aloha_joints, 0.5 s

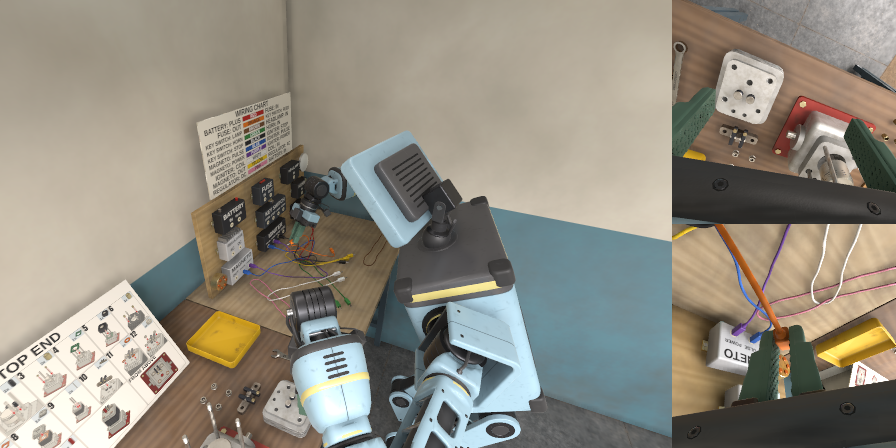R joints 129 57 -96 101 102 -64 -7, 571 -242 169, 31 38 -87, -77 64 1, 11. L joints 130 75 -74 130 113 -110 60, 340 335 229, 0 0 -100, -1 100 0, 110. Torso joints 411. Base. Camera 225 748 870, 16 -84 -52, -98 -21 4
[2.276, 1.311, -1.295, 2.268, 1.966, -1.917, 1.043, 1.00, 2.254, 0.988, -1.680, 1.759, 1.776, -1.116, -0.125, 0.10, 0.411, 0.000, 0.000, 0.000]

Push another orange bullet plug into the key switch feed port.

[2.278, 1.310, -1.294, 2.267, 1.966, -1.918, 1.044, 1.00, 2.417, 0.974, -1.722, 1.748, 1.588, -1.154, 0.416, 0.00, 0.410, 0.000, 0.000, 0.000]
